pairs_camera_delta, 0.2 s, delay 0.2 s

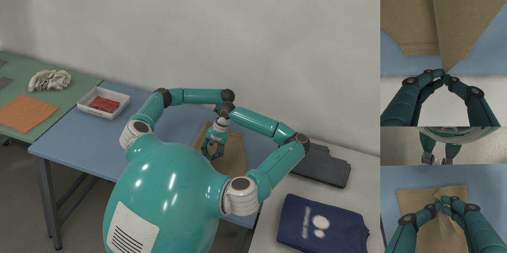R 79 127 1697, -27 81 52, -91 -39 14, 0, tips 0 -11 145, 12 2 147, -12 3 146. L 166 -60 2069, -1 32 95, -94 -31 10, 0, tips 0 6 146, 12 -9 147, -12 -7 147. Base. Camera 2093, 9 -80 -60

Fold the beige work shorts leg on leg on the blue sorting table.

R: position x=+5 y=+5 z=+1 rotation rx=+0.0 ry=+0.0 rz=+0.9 thumb thumb_x=+0 thumb_y=+14 thumb_z=-7 index index_x=+0 index_y=-13 index_z=-7 middle middle_x=+0 middle_y=-11 middle_z=-6 | L: position x=+2 y=+4 z=+1 rotation rx=+0.2 ry=-0.3 rz=+0.4 thumb thumb_x=+0 thumb_y=-10 thumb_z=-5 index index_x=+0 index_y=+6 index_z=-3 middle middle_x=+0 middle_y=+8 middle_z=-4
